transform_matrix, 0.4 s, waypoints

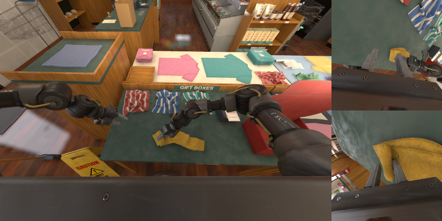R 388 28 831, -23 58 -78, 30 -72 -62, 30. L 431 242 971, 17 -47 -87, 30 -81 50, 45. Base. Head 0 54. Camera 123 0 1503, 58 0 -81, 0 -100 0
right matrix: 0.925 0.298 -0.234 0.388 0.379 -0.723 0.577 0.028 0.003 -0.623 -0.782 0.831; gripper: 0.030
left matrix: 0.939 0.299 0.173 0.431 0.345 -0.814 -0.467 0.242 0.001 0.498 -0.867 0.971; gripper: 0.045
base: 0.000 0.000 0.000
head: -0.001 0.950

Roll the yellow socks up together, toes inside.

right matrix: 0.926 0.351 -0.141 0.401 0.378 -0.858 0.348 -0.005 0.001 -0.376 -0.927 0.851
left matrix: 0.939 0.299 0.173 0.431 0.345 -0.814 -0.467 0.243 0.001 0.498 -0.867 0.971
head: -0.002 0.949
